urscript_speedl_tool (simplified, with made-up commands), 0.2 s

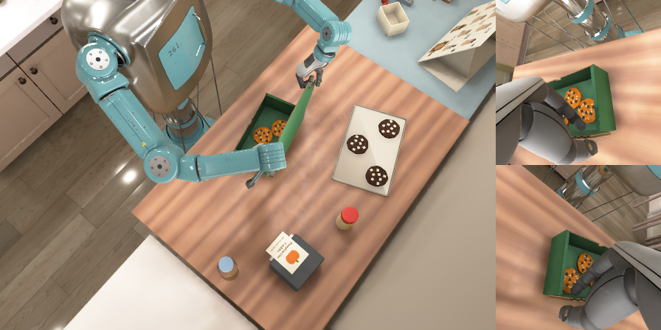R 39 1169 444, 30 94 -16, -44 28 85, 9, tips 15 30 124, 15 64 126, 6 44 74. L 188 1168 738, 30 94 -15, 95 -28 17, 8, tips 15 -30 125, 15 -64 126, 7 -44 74. Base. Camera 2250, -2 93 36, 100 2 0

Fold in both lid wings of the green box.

right: speedl(in_tool([0.012, 0.016, -0.007, 0.00, 0.00, 0.14]), a=5)
right: rq_move(246)
right: set_thumb([0.001, 0.006, 0.000])
right: set_index([0.005, -0.011, 0.001])
right: set_middle([0.000, 0.000, 0.000])
left: speedl(in_tool([0.011, -0.018, -0.003, 0.00, 0.00, -0.14]), a=5)
left: rq_move(252)
left: set_thumb([0.000, -0.010, 0.000])
left: set_index([0.005, 0.011, 0.001])
left: set_middle([0.000, 0.000, 0.000])
set_base([0.000, 0.000, 0.00])
